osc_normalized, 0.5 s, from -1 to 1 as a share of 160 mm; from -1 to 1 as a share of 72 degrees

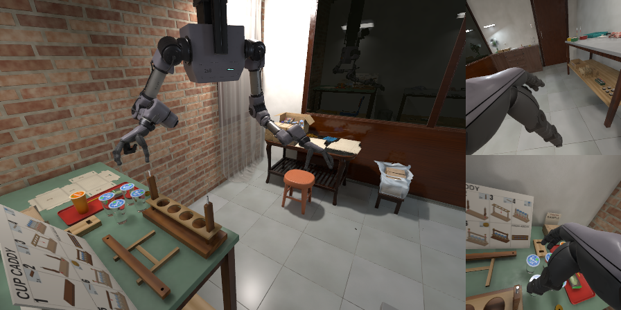R 303 -474 1043, 35 -11 -93, -8 -99 9, 81, tips 15 -1 124, 25 95 125, 5 95 125, -11 40 66, -27 37 59. L 457 352 874, 44 -22 -87, -75 -62 -23, 96, tips 15 12 123, 26 -105 124, 5 -106 125, -16 -106 122, -40 -102 103. Base. Camera 1136 -445 1380, -83 39 -40, 44 90 -3

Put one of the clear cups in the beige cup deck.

[-0.093, -0.060, -0.515, -0.011, -0.026, -0.032, -0.71, 0.000, 0.000, 0.000, 0.000, 0.000, 0.000, 0.000, 0.000, 0.000, 0.000, 0.000, 0.000, 0.000, 0.000, 0.000, 0.000, 0.000, 0.000, 0.000, 0.000, 0.000, -1.00, 0.000, 0.000, 0.000, 0.000, 0.000, 0.000, 0.000, 0.000, 0.000, 0.000, 0.000, 0.000, 0.000, 0.000, 0.000, 0.000, 0.000, 0.000]
